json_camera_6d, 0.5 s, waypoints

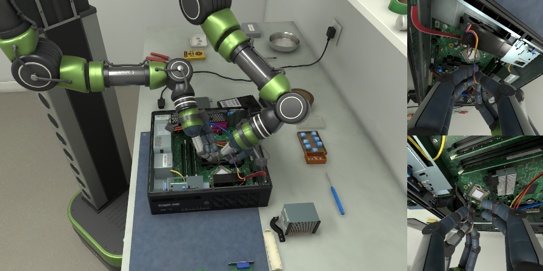R 18 48 906, 43 77 46, 13 -56 81, 23, tips 0 -20 145, 12 19 147, -12 19 147. L 74 58 876, -31 49 82, -89 16 -43, 0, tips 0 3 146, 12 -3 147, -12 -3 147. Camera 1578, 0 -71 -70
{"right": {"position": [0.018, 0.048, 0.906], "rotation": [-0.892, 0.290, 0.346, 0.132, -0.564, 0.815], "gripper": 0.023, "thumb": [0.000, -0.020, 0.145], "index": [0.012, 0.019, 0.147], "middle": [-0.012, 0.019, 0.147]}, "left": {"position": [0.074, 0.058, 0.876], "rotation": [0.338, 0.859, -0.386, -0.889, 0.156, -0.431], "gripper": 0.000, "thumb": [0.000, 0.003, 0.146], "index": [0.012, -0.003, 0.147], "middle": [-0.012, -0.003, 0.147]}}

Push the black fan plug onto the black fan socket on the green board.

{"right": {"position": [0.036, 0.072, 0.915], "rotation": [-0.845, 0.297, 0.444, 0.199, -0.597, 0.777], "gripper": 0.023, "thumb": [0.000, -0.021, 0.145], "index": [0.012, 0.020, 0.147], "middle": [-0.012, 0.019, 0.147]}, "left": {"position": [0.074, 0.058, 0.876], "rotation": [0.337, 0.859, -0.385, -0.889, 0.156, -0.430], "gripper": 0.000, "thumb": [0.000, -0.005, 0.142], "index": [0.012, 0.004, 0.144], "middle": [-0.012, 0.005, 0.143]}}
